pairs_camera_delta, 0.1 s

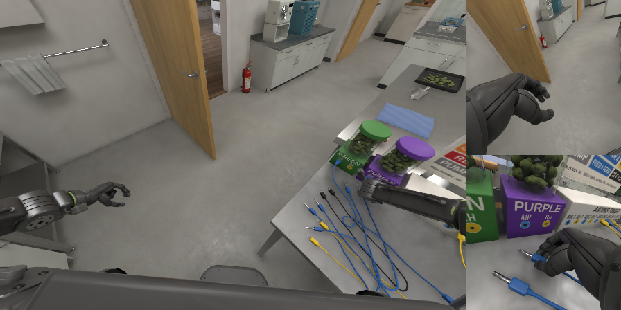R 578 168 694, 3 31 95, 100 4 -4, 8, tips 12 29 104, 20 50 105, 5 50 104, -8 34 51, -18 33 46. L -381 154 541, 38 59 72, 2 77 -64, 21, tips 12 -22 104, 20 -56 105, 6 -56 105, -8 -34 55, -18 -33 50. Base. Head 4 50. Camera 654, 0 -64 -77

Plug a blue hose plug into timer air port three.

R: position x=+0 y=-6 z=-9 rotation rx=-0.1 ry=-0.1 rz=+0.1 grip=-8 thumb thumb_x=+3 thumb_y=+26 thumb_z=-12 index index_x=-2 index_y=-15 index_z=-6 middle middle_x=+0 middle_y=-12 middle_z=-6 ring ring_x=+0 ring_y=+0 ring_z=-2 little little_x=+0 little_y=+0 little_z=-2 | L: position x=+0 y=+0 z=+0 rotation rx=+0.0 ry=+0.0 rz=+0.0 grip=+1 thumb thumb_x=+0 thumb_y=+0 thumb_z=+0 index index_x=+0 index_y=+1 index_z=+0 ring ring_x=+0 ring_y=-1 ring_z=-1 little little_x=+0 little_y=+0 little_z=-1 | base forward=+0 left=+0 turn_left=+0.0
